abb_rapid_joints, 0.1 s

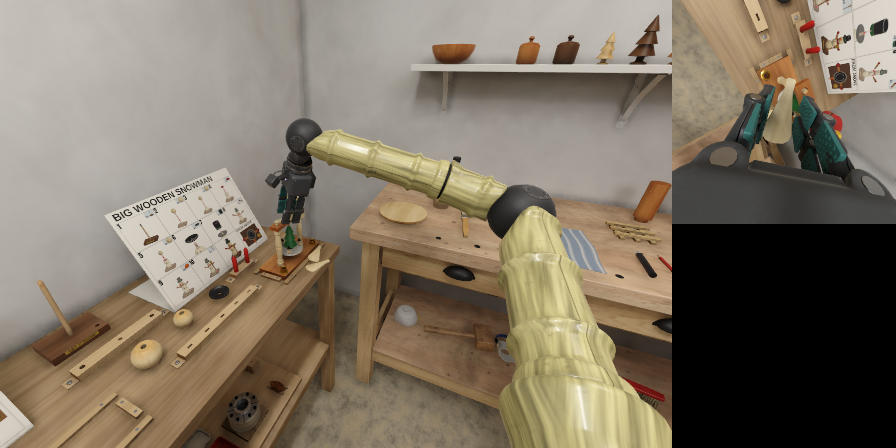R joints 101 55 94 95 91 84 -43, 843 -318 1046, 32 11 -94, 95 -12 30, 34. Torso joints 540. Base. Head -31 28. Camera 129 -48 1416, 76 -45 -48, -51 -86 0
MoveAbsJ [101.4,54.6,93.8,94.8,90.7,84.1,-43.5], vmax, fine, tool0;
g_MoveTo 34.5;
Set_torso [540.3];
Set_base [0.0,0.0,0.0];
Set_head [-30.8,28.4];

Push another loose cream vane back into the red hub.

MoveAbsJ [102.2,58.1,92.6,96.3,86.9,82.4,-37.3], vmax, fine, tool0;
g_MoveTo 1.0;
Set_base [-0.2,0.0,0.0];
Set_head [-30.7,28.5];
